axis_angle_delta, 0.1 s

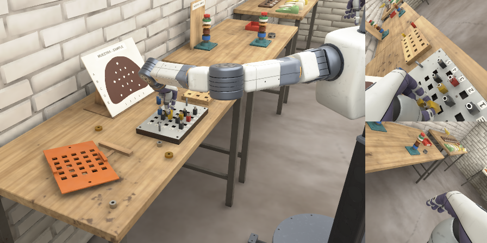R 398 -341 328, 0 0 -100, 88 -48 0, 96, tips 15 -12 123, 21 106 124, 4 106 125, -13 107 122, -28 104 102. L 400 578 73, 0 0 -100, -60 80 0, 2, tips 15 -35 124, 16 -60 125, 7 -45 63, -10 -42 56, -22 -42 51. Base. Camera -732 1107 726, 77 -40 -49, -46 -89 0

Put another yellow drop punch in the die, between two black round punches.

right position: 0.0 0.0 0.0
left position: 0.0 0.0 -0.5; rotation: -0.50 -0.86 0.09 0.5; gripper: 0.0; thumb: 0.1 -0.9 -0.3; index: 0.2 0.8 -0.3; middle: 0.0 0.1 0.1; ring: -0.1 0.1 0.1; little: 0.0 0.0 0.0
base: 0.0 0.0 0.0
